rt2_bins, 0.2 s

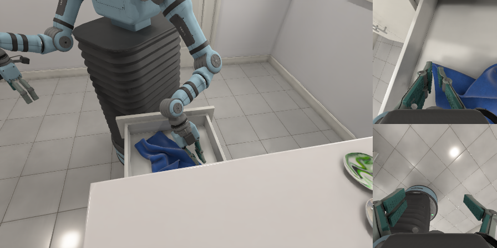R 454 -212 737, 0 0 -100, 0 -100 0, 120. L 257 524 648, 0 53 -85, 87 -42 -26, 12. Camera 631 682 1270, -59 -35 -73, -54 84 4

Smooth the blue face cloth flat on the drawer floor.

0 128 128 128 128 128 128 0 128 130 116 130 128 130 230
